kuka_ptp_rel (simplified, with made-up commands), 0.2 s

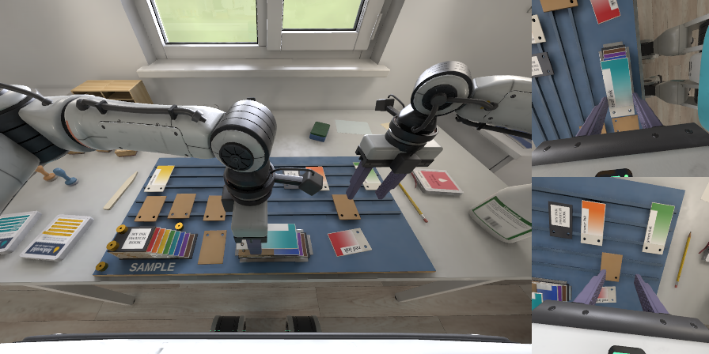R joints 102 57 -98 113 -84 89 -125, 417 -255 88, 0 0 -100, 1 -100 0, 66. L joints 92 18 -87 120 93 -92 12, 311 22 80, 1 0 -100, -100 -1 -1, 57. Torso joints 240. Base. Head 0 49. Camera 148 0 456, 66 0 -75, 0 -100 0

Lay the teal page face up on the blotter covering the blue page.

L: PTP_REL {A1 -1.45, A2 0.13, A3 -1.52, A4 0.24, A5 -2.18, A6 1.04, A7 0.03}
L: GRIP(53.4)
